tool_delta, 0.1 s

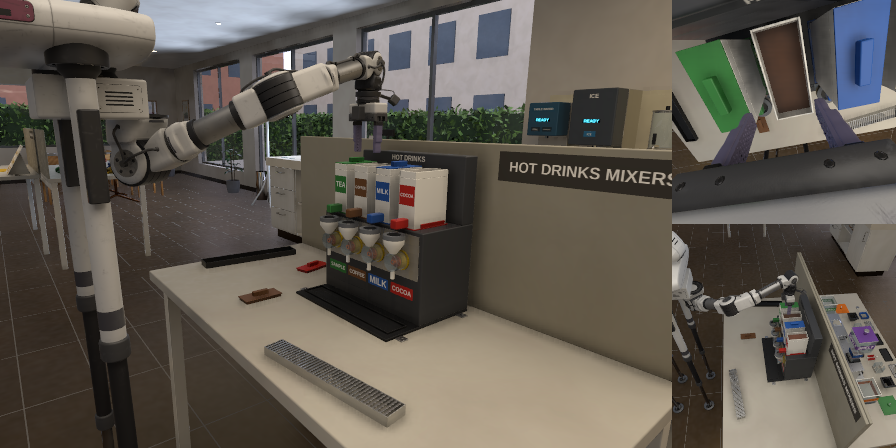R 88 63 1280, 0 100 0, 60 0 -80, 70. Base. Camera 1246, 0 21 98, 100 0 0

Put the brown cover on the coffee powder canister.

R446477509500499501496 B500500500
